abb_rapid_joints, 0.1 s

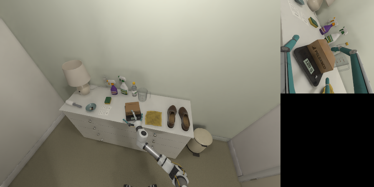R joints 28 13 -54 86 -38 -31 129, 743 84 28, 92 36 -17, 39 -78 49, 157, tips 0 -112 193, 19 11 199, -104 61 188. Torso joints 391. Base. Head 0 46. Camera 73 -4 997, 70 0 -72, 0 -100 0
MoveAbsJ [28.0,13.0,-53.6,86.1,-37.9,-31.2,128.7], vmax, fine, tool0;
g_MoveTo 157.3;
Set_thumb [0.0,-112.2,192.8];
Set_index [19.0,11.2,199.5];
Set_middle [-104.5,60.9,188.1];
Set_torso [391.4];
Set_base [0.0,0.0,0.0];
Set_head [0.0,45.7];

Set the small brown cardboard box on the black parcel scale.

MoveAbsJ [25.0,18.2,-56.6,100.1,-35.2,-40.0,125.8], vmax, fine, tool0;
g_MoveTo 157.8;
Set_thumb [0.0,-112.4,192.7];
Set_index [19.2,10.9,199.3];
Set_middle [-104.4,61.2,187.9];
Set_base [0.1,0.0,0.0];
Set_head [-0.1,45.7];
